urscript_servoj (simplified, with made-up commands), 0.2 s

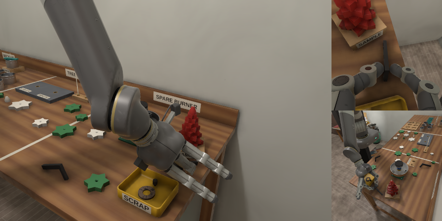R joints 25 28 -24 132 106 39 -66, 503 -326 843, 63 -15 -76, -16 -99 6, 10, tips 0 -18 176, 30 125 157, 0 16 178, -30 121 160. Torso joints 685. Camera 65 -576 1239, 74 52 -43, 59 -80 5
servoj([0.4405, 0.4819, -0.4159, 2.3067, 1.8563, 0.6814, -1.1475])
rq_move(238)
set_thumb([0.000, -0.018, 0.176])
set_index([0.030, 0.125, 0.157])
set_middle([0.000, 0.016, 0.178])
set_ring([-0.030, 0.121, 0.160])
set_torso([0.685])

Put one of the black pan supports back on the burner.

rq_move(255)
set_thumb([0.000, -0.013, 0.176])
set_middle([0.000, 0.011, 0.178])
set_ring([-0.030, 0.124, 0.157])
